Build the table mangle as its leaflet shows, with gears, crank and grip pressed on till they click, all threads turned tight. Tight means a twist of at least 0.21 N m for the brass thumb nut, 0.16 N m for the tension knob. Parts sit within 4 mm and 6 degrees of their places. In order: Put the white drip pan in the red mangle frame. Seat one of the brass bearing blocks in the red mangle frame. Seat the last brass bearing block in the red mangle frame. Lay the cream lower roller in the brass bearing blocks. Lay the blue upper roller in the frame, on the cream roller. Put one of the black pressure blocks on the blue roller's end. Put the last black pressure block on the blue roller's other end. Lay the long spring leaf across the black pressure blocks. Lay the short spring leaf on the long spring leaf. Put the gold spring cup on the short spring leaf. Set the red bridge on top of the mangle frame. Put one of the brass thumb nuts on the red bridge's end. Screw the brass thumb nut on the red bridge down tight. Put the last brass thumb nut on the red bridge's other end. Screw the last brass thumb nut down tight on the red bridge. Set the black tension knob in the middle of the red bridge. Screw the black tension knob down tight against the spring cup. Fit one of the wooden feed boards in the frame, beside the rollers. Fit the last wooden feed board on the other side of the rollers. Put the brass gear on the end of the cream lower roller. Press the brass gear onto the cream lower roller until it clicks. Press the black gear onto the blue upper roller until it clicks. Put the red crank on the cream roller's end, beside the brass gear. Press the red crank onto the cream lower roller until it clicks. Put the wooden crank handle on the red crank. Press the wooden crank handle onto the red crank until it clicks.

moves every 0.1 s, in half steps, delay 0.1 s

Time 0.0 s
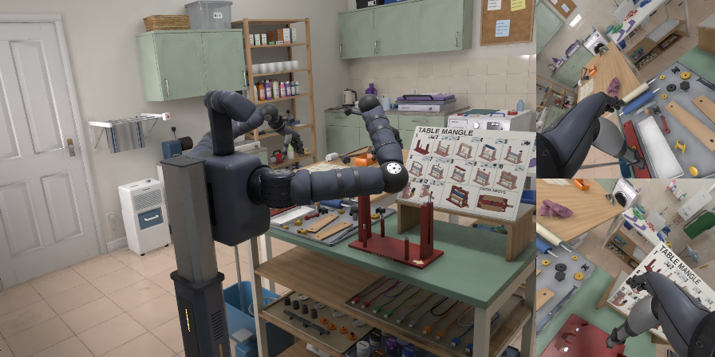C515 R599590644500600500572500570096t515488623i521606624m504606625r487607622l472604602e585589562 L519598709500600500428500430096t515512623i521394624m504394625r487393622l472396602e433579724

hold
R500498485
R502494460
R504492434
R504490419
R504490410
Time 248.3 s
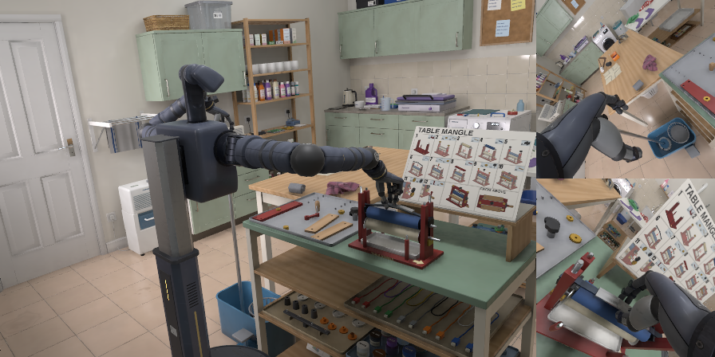C515 R598629618512599498574493567019t515528625i524562626m506563625r490543556l478542551e522567545 L441577774500600500426500433075t515498625i524408625m506408626r490460566l479460559e353569764

Ri500505500r500498506l501499504
Ri500501499r500499504l501498504
Rl500499504
Rr500500502l500499504
Rr500500502
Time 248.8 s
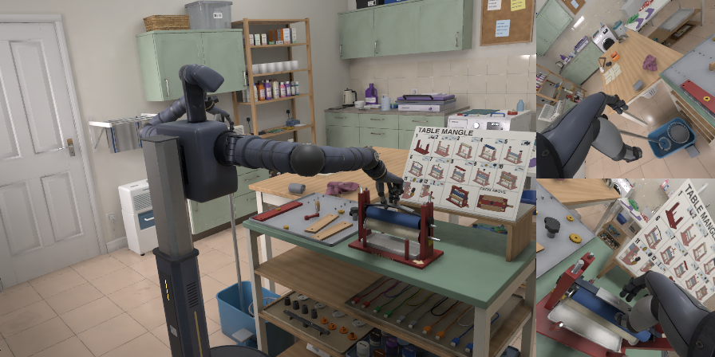C515 R598629618512599498574493567029t515525625i524569625m506568625r490540561l478539556e522567545 L441577774500600500426500433075t515498625i524408625m506408626r490460566l479460559e353569764

Rr500500502
Rr500500502
Rr500500502
R500488500502500501500r500500502
R499464502
R496444505500496500500t500498500i500503500m500503500
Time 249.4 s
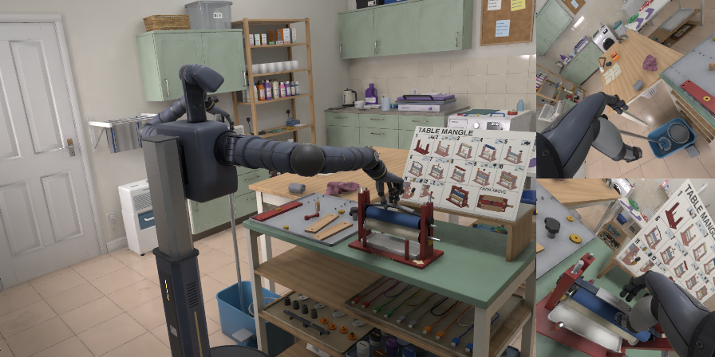C515 R598628618512599498574492567029t515525625i524569625m506568625r490540565l478539559e522567544 L441577774500600500426500433075t515498625i524408625m506408626r490460566l479460559e353569764

R489432510499488502500
R475432522498480504500t500498500i500502500
R455436539498472504500
R436450553498466504500
R425468559496464505500
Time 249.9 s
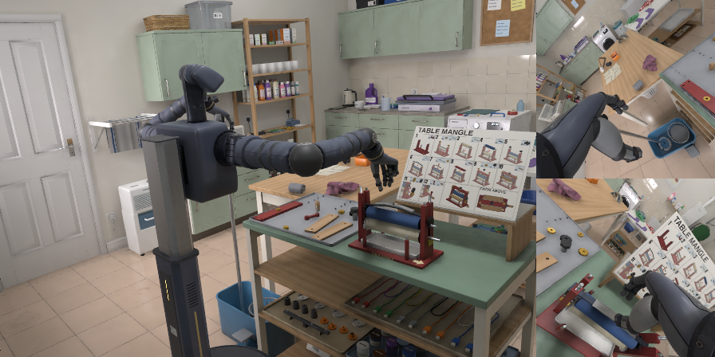C515 R592612623510599499564494577033t515523625i524571625m506571625r490540566l478539559e521566544 L441577774500600500426500433075t515498625i524408625m506408626r490460566l479460559e353569764

R419486563496464505500
R416500564498464506500
R417510562498464504500
R417520560498464504500
R416528560498464506500
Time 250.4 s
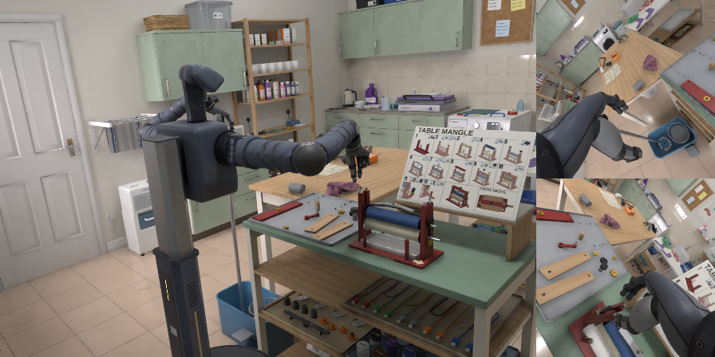C515 R570608640508600499535498594034t515523625i524571625m506571625r490540566l478539559e524567546 L441577774500600500426500433075t515498625i524408625m506408626r490460566l479460559e353569764

R416534560498464506500
R418540558498466504500
R419546557498466504500
R420550555498464504500
R422552554498464504500
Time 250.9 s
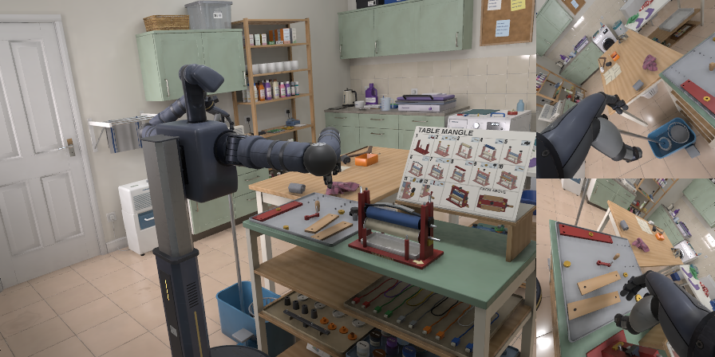C515 R547618655505600498502502600034t515523625i524571625m506571625r490540566l478539559e533570554 L441577774500600500426500433075t515498625i524408625m506408626r490460566l479460559e353569764

R425554553498464504500e546522555
R426556551501464503500e542524559
R429558550501466503500e541528568
R429562548500466504500
R434564548501464503500
